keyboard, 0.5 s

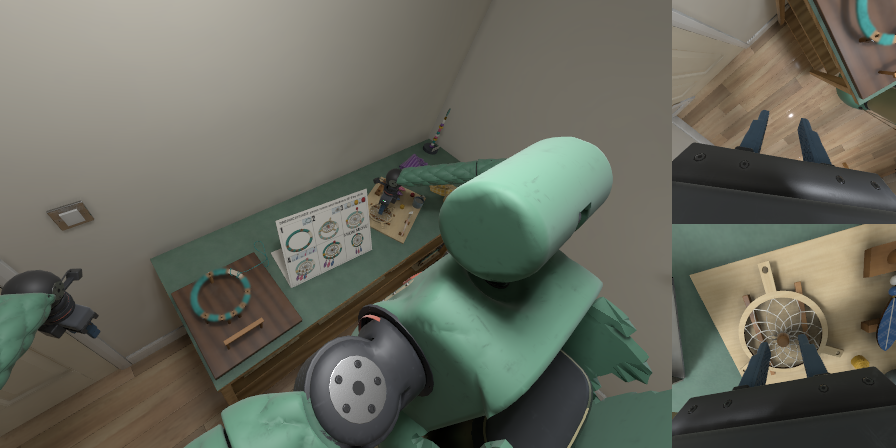R 413 1077 1026, 0 100 0, 48 0 88, 40. L -497 844 276, 0 100 0, 98 0 -19, 42. Base. Camera 1130, 12 76 64, 99 -16 0

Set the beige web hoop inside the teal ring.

R> f12
